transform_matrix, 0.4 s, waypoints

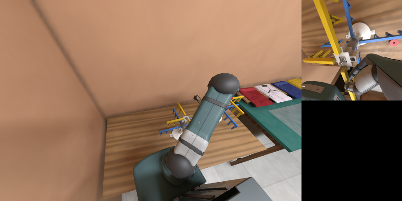R 238 -239 266, -50 87 2, -8 -2 -100, 3, tips 12 32 124, 16 55 125, 7 45 63. Base. Head -20 48. Camera 13 146 881, 63 -23 -74, -34 -94 0
matrix: 0.863 -0.079 -0.499 0.238 0.499 -0.021 0.867 -0.239 -0.079 -0.997 0.021 0.266; gripper: 0.003; thumb: 0.012 0.032 0.124; index: 0.016 0.055 0.125; middle: 0.007 0.045 0.063
base: 0.000 0.000 0.000
head: -0.351 0.830

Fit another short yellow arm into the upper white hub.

matrix: 0.867 -0.080 -0.492 0.238 0.492 -0.020 0.870 -0.240 -0.080 -0.997 0.022 0.259; gripper: 0.000; thumb: 0.017 0.051 0.118; index: 0.018 0.040 0.119
head: -0.348 0.830
